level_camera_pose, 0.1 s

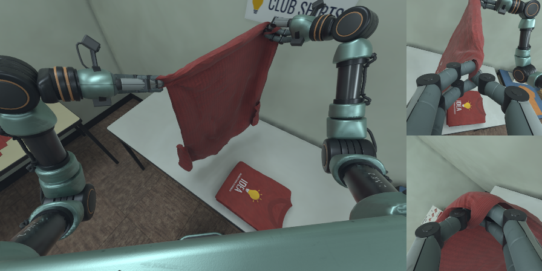R 227 239 607, -55 34 76, 71 66 22, 0, tips 0 -7 146, 12 2 147, -12 4 147. L -111 238 319, 81 35 48, 59 -47 -66, 0, tips 0 3 145, 12 -7 147, -12 -3 146. Base. Head -6 54. Camera 929, 0 81 58, 100 0 0
R557560402445534576571566522000t500500500i500500500m500500500 L472559330581535548559453434000t500500500i500500500m500500500 B500500500 E500500

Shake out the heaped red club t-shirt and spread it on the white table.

R556560402445534576571566522000t500531479i500474484m500474485 L472559330581535548559453435000t500470479i500526485m500522487 B499449535
